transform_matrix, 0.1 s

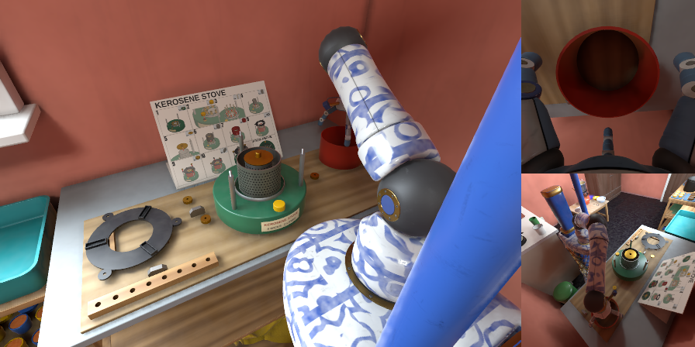R 558 -334 901, 0 0 -100, 81 -59 0, 142, tips 0 -97 137, 84 48 137, -84 48 137. Base. Camera -107 336 1366, 73 -36 -58, -46 -89 -3
matrix: 0.592 0.806 0.003 0.558 0.806 -0.592 0.000 -0.334 0.002 0.003 -1.000 0.901; gripper: 0.142; thumb: 0.000 -0.097 0.137; index: 0.084 0.048 0.137; middle: -0.084 0.048 0.137
base: 0.000 0.000 0.000

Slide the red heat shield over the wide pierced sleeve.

matrix: 0.592 0.806 0.004 0.558 0.806 -0.592 -0.001 -0.334 0.002 0.004 -1.000 0.886; thumb: 0.000 -0.093 0.140; index: 0.082 0.047 0.139; middle: -0.082 0.047 0.139
